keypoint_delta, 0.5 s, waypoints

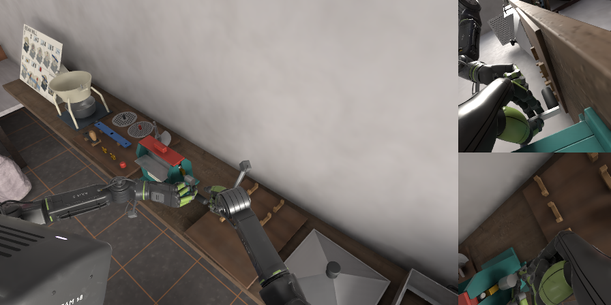R -96 734 612, -76 29 58, 51 82 26, 0, tips 21 45 81, 17 48 125, 6 43 74, -10 40 67, -22 39 60. L -150 767 648, 71 25 66, -69 3 73, 1, tips 16 -40 123, 24 -56 125, 6 -56 124, -10 -43 56, -22 -42 51. Camera 837, -2 68 73, 100 3 0

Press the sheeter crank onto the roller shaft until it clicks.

R465498525500498500500498500t501500500i500501500m500501501r500500500l500499500 L500500500495500504504499495t500504500i501495500m500495500r500500500l500500500
